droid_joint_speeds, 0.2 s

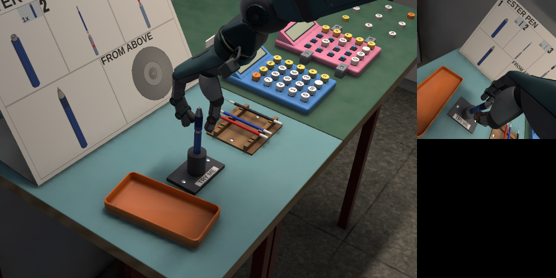R joints -10 11 112 28 8, 553 107 116, -14 6 -99, 99 6 -14, 26, tips 15 26 124, 21 67 125, 4 68 125. Torso joints 489. Camera 70 752 735, 45 -63 -63, -79 -61 5

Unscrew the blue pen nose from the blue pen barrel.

[0.06, 0.35, -0.61, 1.01, 0.80, 0.73, 0.000, 0.000, 0.000, 0.000, 0.000, 0.000, 0.000, 0.000, 0.000, 0.000]
